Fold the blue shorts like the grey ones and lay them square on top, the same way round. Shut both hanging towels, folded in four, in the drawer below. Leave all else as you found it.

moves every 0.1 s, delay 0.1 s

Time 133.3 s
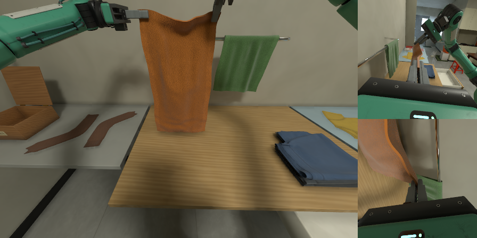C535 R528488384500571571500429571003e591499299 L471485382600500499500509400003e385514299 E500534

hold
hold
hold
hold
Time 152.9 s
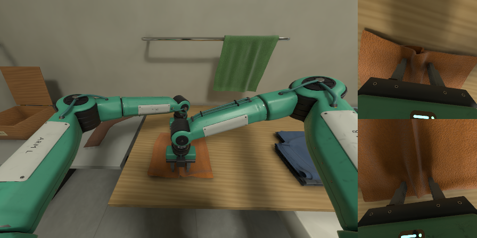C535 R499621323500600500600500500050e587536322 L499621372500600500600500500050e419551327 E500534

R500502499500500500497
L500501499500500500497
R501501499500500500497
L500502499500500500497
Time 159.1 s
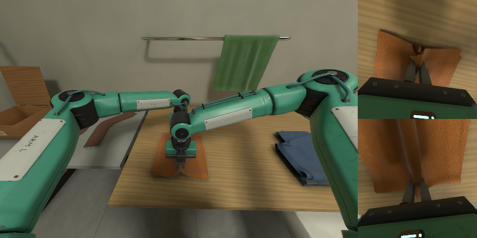C535 R499610322500600500600500500014e589529318 L499610372500600500600500499009e419545325 E500534

R501467499500498500500 L499466500500497500500e501482496
R502465499500494500500 L497465500500493500500
R505465500500491500500 L494464499500490500500
R509464501500489500500 L491464498500489500500
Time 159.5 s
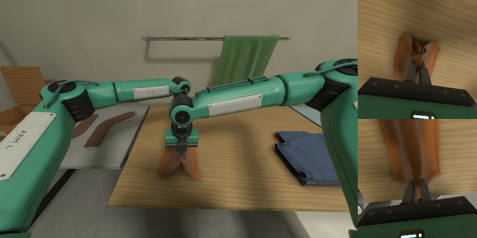C535 R500595323500600500600500506014e592523315 L498596372500600500600500506009e419537323 E500534

R512468501500488499505e512491491 L489467497500488500500
R513472501500488499500e512492491 L488473497500488500500
R512479501500487500500 L487479497500486500500
R512485502500485500500 L487484496500484500500
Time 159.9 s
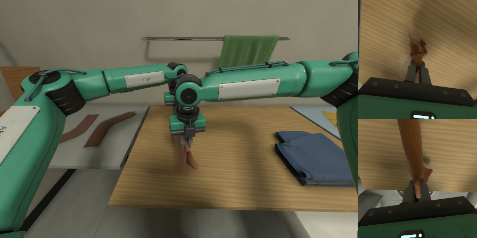C535 R505582323500600500597500524013e598520311 L493583371500600500597500524009e414530321 E500534

R513489504500484500500 L487488494500484500500
R513490505500484500500 L486490494500483501500
R513491506500484499500 L486491493500483501500
R512492506500483499500 L487492491500483500500e488492493
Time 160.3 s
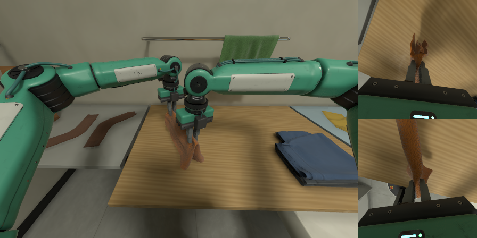C535 R511578326500600500588500547013e603522310 L488578369500600500588500547009e409527318 E500534

R511493507500484500500 L488492491500483500500e489491493
R511493507500484500505 L489491491500484500500
R511492508501484500500 L489492490500484500500
R510491509501484500505 L489491489500483500500
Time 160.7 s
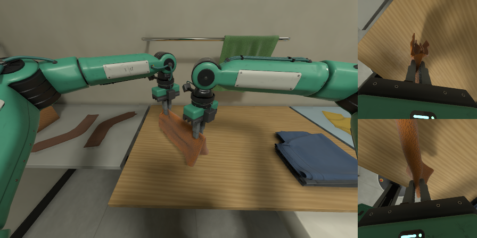C535 R516575329500600500574500568010e607525309 L483575366500600500574500567009e404523314 E500534

R509491510500484500500e503503499 L490491488500483500500
R509491510500483500500e504503499 L491491488500483500500
R508492511501483500505e503504500 L492491488500483500500
R507494511501484500500 L493493487500484500500
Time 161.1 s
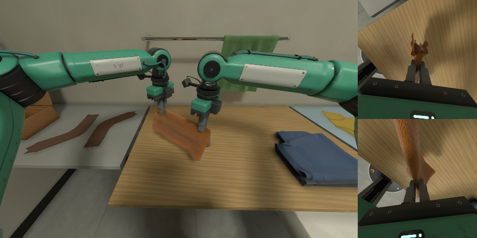C535 R520571334500600500554500584009e609526308 L478571361500600500554500584009e399520311 E500534

R506495511500484499500 L494495486500484501500
R505496511500483499500 L494496486500483501500
R504497512500483500500 L495496487500483500500
R503497512500484500500 L496496486500483500500e495491492
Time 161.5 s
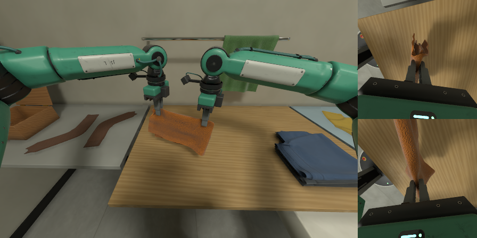C535 R523569339500600500532500595009e609529309 L476569355500600500532500595009e395517308 E500534

R503497513501484500500 L497497485500483500500
R503497513501483500500 L497497485500484500500
R502498511500486500500 L498498487500486500500
R501500508500490500500 L499499490500489500500
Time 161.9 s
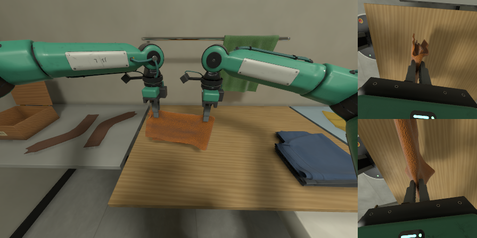C535 R524568346500600500508500600009e608531311 L475568349500600500508500600009e393513304 E500534

R501499504501494500500 L499499494500494500500
L500499497500498500500
R500499499
hold
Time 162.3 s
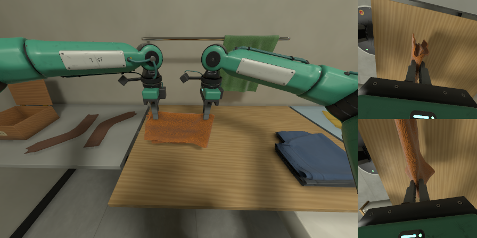C535 R524568347500600500501500600009e608532311 L475568347500600500500500600009e393513303 E500534

L499499499
hold
hold
hold
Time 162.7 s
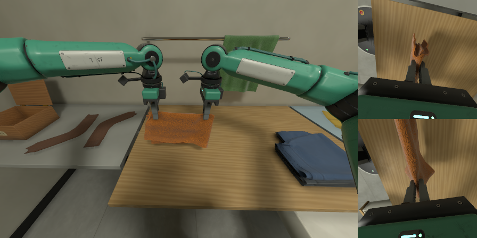C535 R524568347500600500501500600009e608532311 L475568347500600500501500600009e393513303 E500534

hold
hold
hold
hold
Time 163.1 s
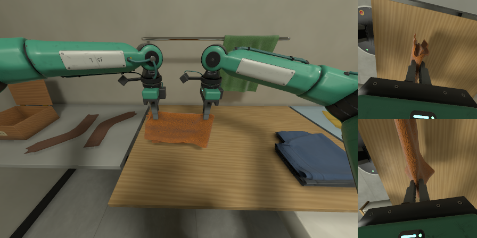C535 R524568347500600500501500600009e608532311 L475568347500600500501500600009e392513303 E500534

hold
hold
hold
hold
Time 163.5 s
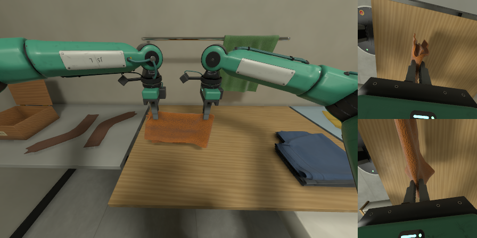C535 R524568347500600500501500600009e608532311 L475568347500600500501500600009e392513303 E500534

hold
hold
hold
hold
hold
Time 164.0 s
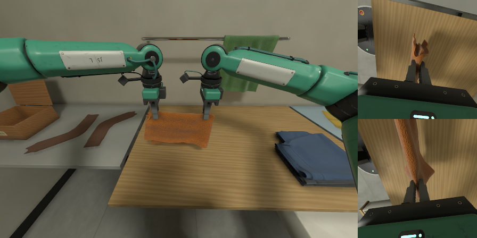C535 R524568347500600500501500600009e608532311 L475568347500600500501500600009e392513303 E500534

hold
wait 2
B499497500
B496492500
R501499498500499500500 B493485500
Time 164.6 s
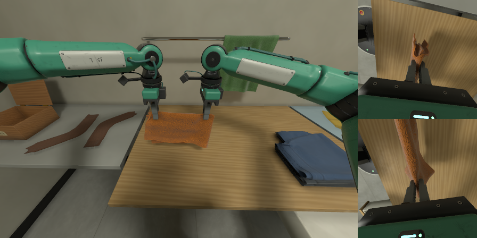C535 R524568347500600500501500600009e609532311 L475568347500600500501500600009e394513303 E500534

B490479500
B488474500
R502499499 B486469500
B483464500
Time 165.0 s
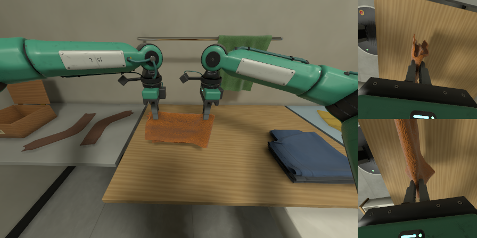C535 R524568347500600500500500600009e610532310 L475568347500600500501500600009e395513302 E500534

B481459500
B479454500
B477450500
B475446499
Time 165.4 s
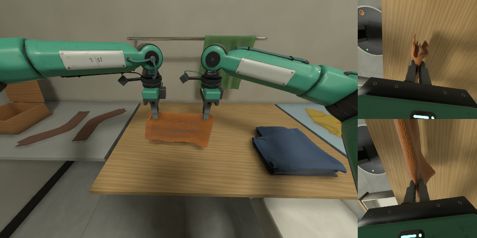C535 R524568347500600500500500600009e611532310 L475568347500600500501500600009e396513302 E500534

B474443499
B472440500
B471438500
R501499499 B471437500
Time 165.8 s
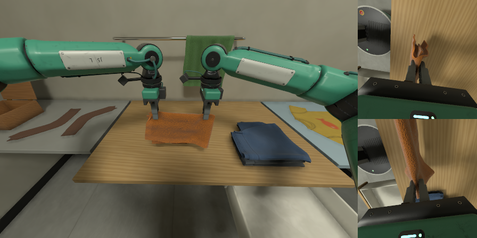C535 R524568347500600500500500600009e611532309 L475568347500600500501500600009e396513302 E500534

B470436500
B469435500
B470434499
B470434499
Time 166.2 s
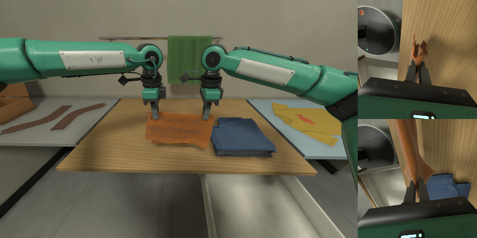C535 R524568347500600500500500600009e612532310 L475568347500600500501500600009e396513302 E500534

B470436500
B471438500
B472440500
B473442500
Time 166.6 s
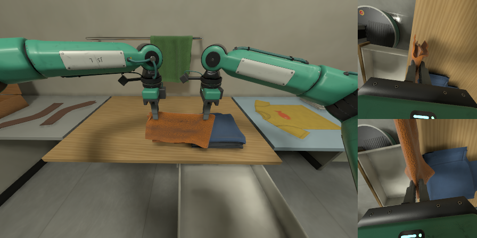C535 R524568348500600500500500600009e611532310 L474568348500600500501500600009e396513302 E500534

B475445500
B477448499
B478452499
B480457500
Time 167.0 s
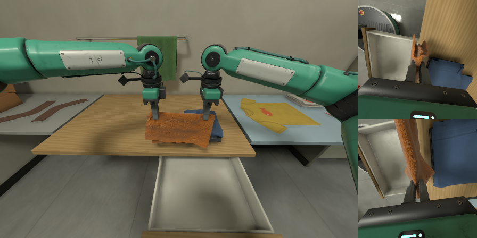C535 R524568348500600500500500600009e610532310 L474568348500600500501500600009e395513302 E500534

B482462500
B484467500
B487472500
B490478500
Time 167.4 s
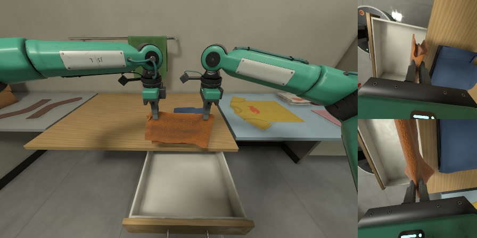C535 R524568348500600500500500600009e609532311 L474568348500600500501500600009e394513303 E500534

B493484500
B495489500
hold
hold
